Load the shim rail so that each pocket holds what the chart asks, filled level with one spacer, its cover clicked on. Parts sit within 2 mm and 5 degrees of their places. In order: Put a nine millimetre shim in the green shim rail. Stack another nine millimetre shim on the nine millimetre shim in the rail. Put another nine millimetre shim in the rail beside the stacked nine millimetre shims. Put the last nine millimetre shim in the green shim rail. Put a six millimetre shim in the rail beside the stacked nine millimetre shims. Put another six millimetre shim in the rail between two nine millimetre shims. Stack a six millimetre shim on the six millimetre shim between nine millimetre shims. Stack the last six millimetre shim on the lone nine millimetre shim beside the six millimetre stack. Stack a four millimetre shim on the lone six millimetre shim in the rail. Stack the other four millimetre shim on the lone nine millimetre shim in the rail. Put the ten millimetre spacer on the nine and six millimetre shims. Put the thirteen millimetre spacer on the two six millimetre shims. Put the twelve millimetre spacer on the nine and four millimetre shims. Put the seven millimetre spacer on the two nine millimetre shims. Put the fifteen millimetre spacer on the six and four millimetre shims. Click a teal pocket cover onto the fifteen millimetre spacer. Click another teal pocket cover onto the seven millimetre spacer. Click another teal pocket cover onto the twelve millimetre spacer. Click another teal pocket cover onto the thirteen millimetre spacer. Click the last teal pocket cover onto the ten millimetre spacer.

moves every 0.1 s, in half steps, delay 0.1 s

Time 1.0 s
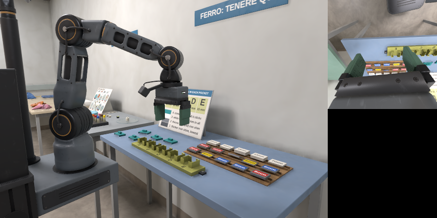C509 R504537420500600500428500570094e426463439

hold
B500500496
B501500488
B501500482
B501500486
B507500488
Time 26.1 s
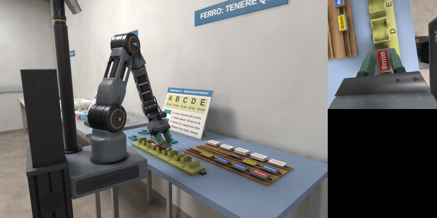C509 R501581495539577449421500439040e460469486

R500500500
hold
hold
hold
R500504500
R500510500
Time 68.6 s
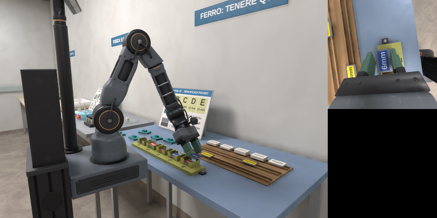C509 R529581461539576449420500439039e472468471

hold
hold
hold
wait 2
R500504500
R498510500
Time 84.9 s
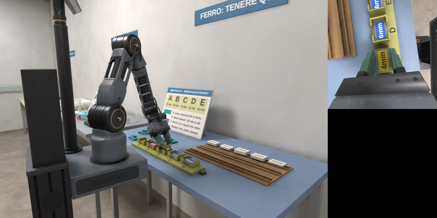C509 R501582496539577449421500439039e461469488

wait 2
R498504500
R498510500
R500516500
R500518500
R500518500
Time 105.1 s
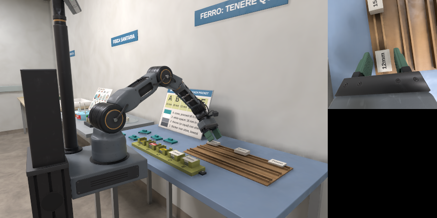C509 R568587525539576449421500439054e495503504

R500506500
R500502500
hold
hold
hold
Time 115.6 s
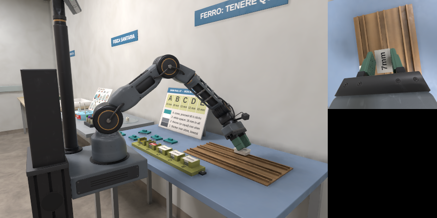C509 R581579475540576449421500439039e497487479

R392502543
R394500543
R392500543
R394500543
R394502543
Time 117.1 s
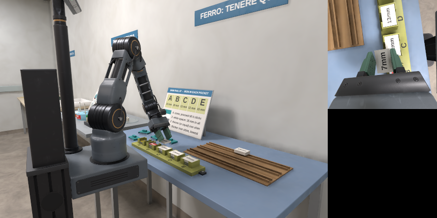C509 R496580509540576449421501439039e457471493

R455508518
R475510513
R490508508
hold
hold
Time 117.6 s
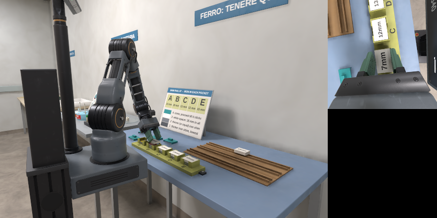C509 R488582513539576449421500439039e455472496

R500500500
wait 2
R500504500
R500510500
R500512500
R500512500
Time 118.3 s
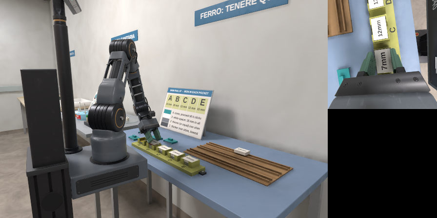C509 R487583513539576449421500439039e455473497

R500510498
R500508500
R500506500
hold
hold
R500502500500500500510
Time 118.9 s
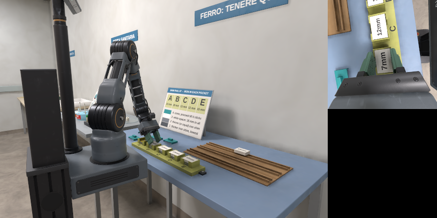C509 R487585513539576449421500439039e455474499

hold
hold
hold
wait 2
R502492500
R504480499
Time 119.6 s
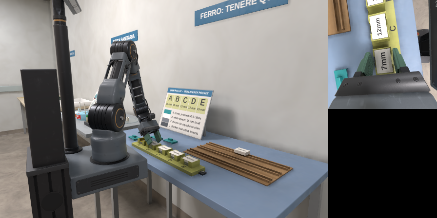C509 R487585513539576449421500439049e455473498

R524474493502500500505
R556480488
R584488482
R601494480
R605498479
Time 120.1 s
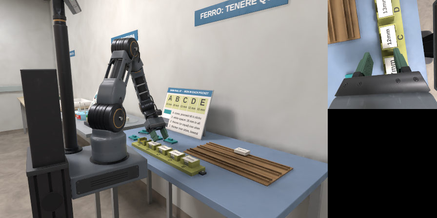C509 R501580510539577449421500439054e462472493

R605500479
R605500479
R608500477
R608500477
R607500479
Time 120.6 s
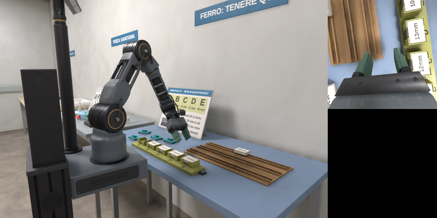C509 R529580504538577449420500439054e475476491

R607500479
R607500479
R608500477
R605500479
R607500479
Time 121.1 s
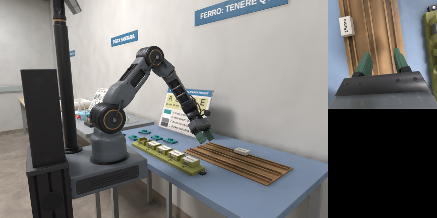C509 R557580499538577449420500439054e489484489

R607500479
R605502479
R599504480
R586506483498500498500
R571510487
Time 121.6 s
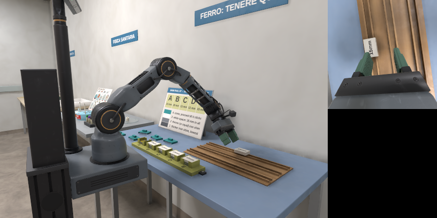C509 R584580493538577449420500439054e503498487

R549514493
R528516496
R511512498
hold
hold
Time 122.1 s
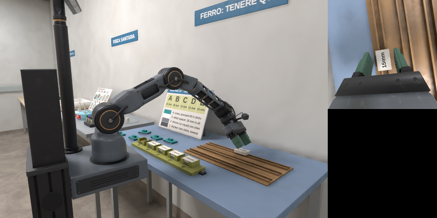C509 R593583491539577449420500440054e507504487

hold
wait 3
R502512500
R502522500500500500492
R502522500
R500514500
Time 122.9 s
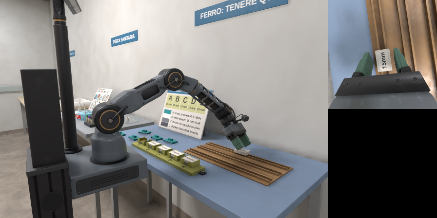C509 R594586491539576449420500439054e508506488

R500508500
hold
hold
R500498500500500500482
hold
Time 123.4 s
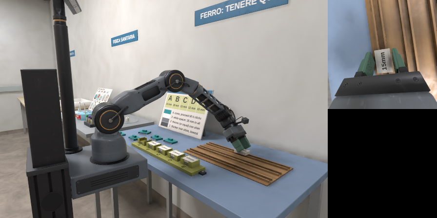C509 R594588491539576449420500439042e508507488

R500500500
hold
hold
hold
R498482502
R491464504
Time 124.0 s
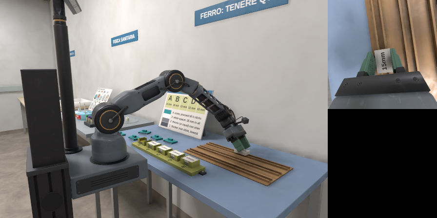C509 R594587492539576449420500439039e508506488

R462452512
R432454521
R407466530
R396484534
R393496535
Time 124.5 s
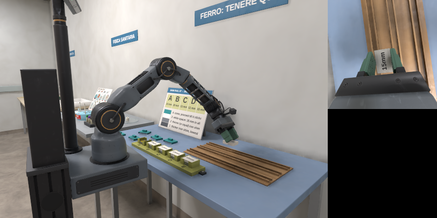C509 R575577498540576449421501439039e496490489

R392500535
R392502535
R392500535
R392500535
R392500535
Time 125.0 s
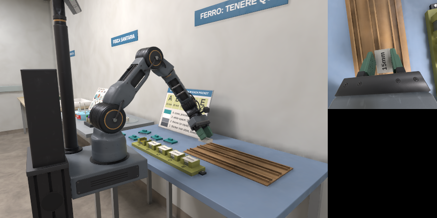C509 R546577507540576449421501439039e481480492

R392502535
R392502535
R392500535
R392500535
R392502535
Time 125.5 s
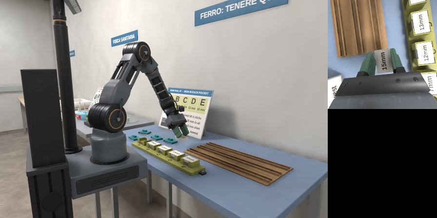C509 R518577516540576449421501439039e467475496

R392502535
R393500535
R392500535
R396502534
R403504531
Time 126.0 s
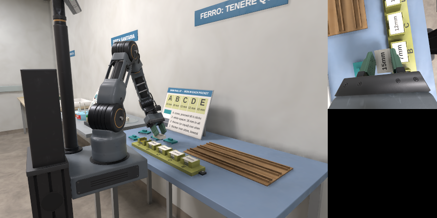C509 R489577525540576449421501439039e455474499

R418506526
R434508520
R456508513
R475510509
hold
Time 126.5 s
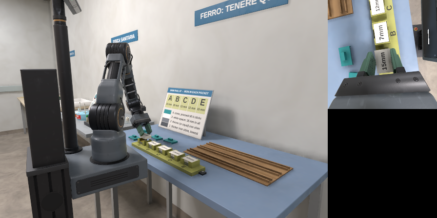C509 R474579530539576449421500439039e448475503

R498502502
hold
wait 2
R500506500
R500512500
R500518500
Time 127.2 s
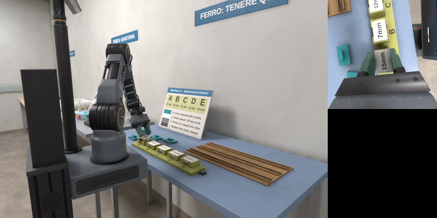C509 R474581530539576449420500439039e448476504

R500520500502500500500
R500520500
R500516500
R500510500
hold
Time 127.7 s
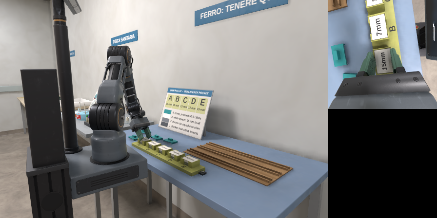C509 R474585530539577449420500439039e449478507

hold
R500500500500500500510
hold
hold
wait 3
R502494500
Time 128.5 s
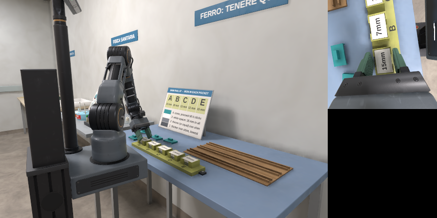C509 R474585530539577449421500439049e449478507

R502482500
R505476515505502503495
R513478540512504509500
R522486558522506513500
R523492563527506516500
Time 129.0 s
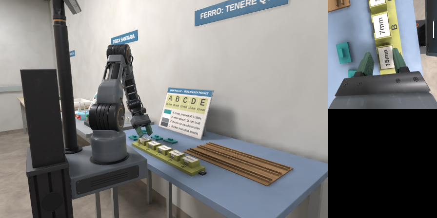C509 R476581536535581453419501441049e451477504

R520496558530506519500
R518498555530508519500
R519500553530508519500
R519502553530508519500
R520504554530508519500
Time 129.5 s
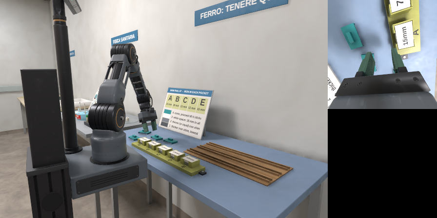C509 R481580551517596476415501447044e456476503

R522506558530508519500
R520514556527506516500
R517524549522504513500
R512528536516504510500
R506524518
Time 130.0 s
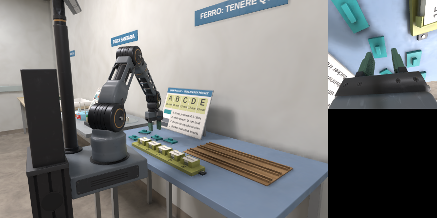C509 R486584565501600498412500452044e462481506

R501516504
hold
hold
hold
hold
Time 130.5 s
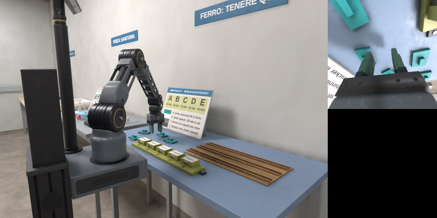C509 R486587567500600500412500453044e463482507

hold
R513502515
R525502534
R538506550
R539506554500502500500
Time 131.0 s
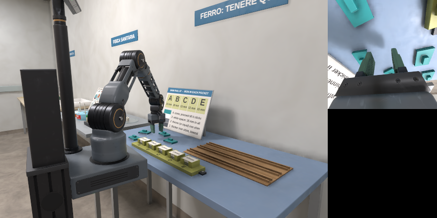C509 R490587572500600500412500453044e465486511

R531504542
R520502527
R509500512
hold
hold
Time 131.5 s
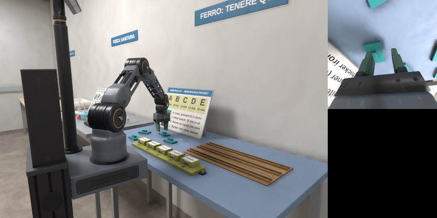C509 R496588580500600500411500454044e468491515

hold
hold
R509500512500498500500
R517500524
R517500526
R512500519
